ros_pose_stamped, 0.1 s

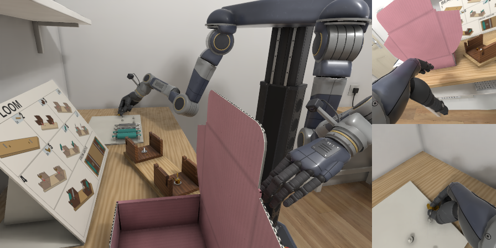R 305 -662 24, 65 14 -75, -1 -98 -20, 0, tips 15 37 124, 16 57 126, 7 44 69, -10 41 61, -21 40 55. L 442 257 107, 18 -31 -93, -95 20 -25, 96, tips 15 12 123, 21 -106 124, 4 -106 125, -13 -107 122, -28 -104 102. Base. Camera 869 391 391, -67 -66 -34, -71 70 3
right_pose: {position: {x: 0.3048, y: -0.6624, z: 0.0238}, orientation: {x: -0.935, y: 0.040, z: -0.342, w: 0.090}}
right_gripper: {position: 0.0000}
right_thumb: {thumb_x: 0.0153, thumb_y: 0.0369, thumb_z: 0.1244}
right_index: {index_x: 0.0158, index_y: 0.0570, index_z: 0.1260}
right_middle: {middle_x: 0.0066, middle_y: 0.0436, middle_z: 0.0688}
right_ring: {ring_x: -0.0096, ring_y: 0.0407, ring_z: 0.0610}
right_little: {little_x: -0.0213, little_y: 0.0405, little_z: 0.0550}
left_pose: {position: {x: 0.4420, y: 0.2569, z: 0.1065}, orientation: {x: 0.605, y: -0.775, z: 0.181, w: 0.025}}
left_gripper: {position: 0.0960}
left_thumb: {thumb_x: 0.0150, thumb_y: 0.0120, thumb_z: 0.1231}
left_index: {index_x: 0.0211, index_y: -0.1056, index_z: 0.1242}
left_middle: {middle_x: 0.0040, middle_y: -0.1062, middle_z: 0.1253}
left_ring: {ring_x: -0.0126, ring_y: -0.1069, ring_z: 0.1215}
left_little: {little_x: -0.0281, little_y: -0.1044, little_z: 0.1022}
base: {forward: 0.0000, left: 0.0000, turn_left: 0.000}

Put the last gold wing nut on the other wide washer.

right_pose: {position: {x: 0.3050, y: -0.6621, z: 0.0257}, orientation: {x: -0.935, y: 0.040, z: -0.341, w: 0.090}}
right_thumb: {thumb_x: 0.0160, thumb_y: 0.0410, thumb_z: 0.1234}
right_index: {index_x: 0.0162, index_y: 0.0523, index_z: 0.1247}
right_middle: {middle_x: 0.0066, middle_y: 0.0435, middle_z: 0.0691}
right_ring: {ring_x: -0.0097, ring_y: 0.0409, ring_z: 0.0609}
right_little: {little_x: -0.0210, little_y: 0.0405, little_z: 0.0548}
left_pose: {position: {x: 0.4420, y: 0.2567, z: 0.1065}, orientation: {x: 0.605, y: -0.775, z: 0.181, w: 0.026}}
